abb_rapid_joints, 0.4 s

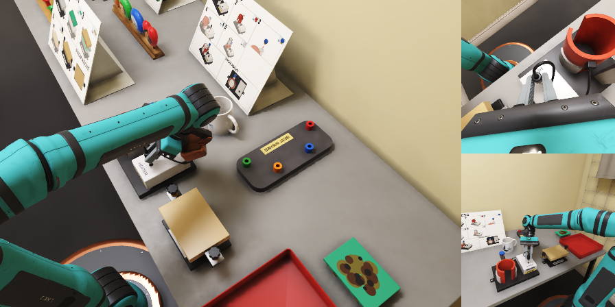R joints -31 -14 125 26 101 39, 282 249 108, -64 12 -76, 18 98 1, 17. Camera 344 -358 867, 15 58 -80, 96 -29 -2
MoveAbsJ [-31.4,-14.4,124.8,26.4,100.9,39.3], vmax, fine, tool0;
g_MoveTo 17.3;

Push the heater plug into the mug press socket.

MoveAbsJ [-31.6,-14.1,125.7,26.1,99.4,39.6], vmax, fine, tool0;
g_MoveTo 0.0;
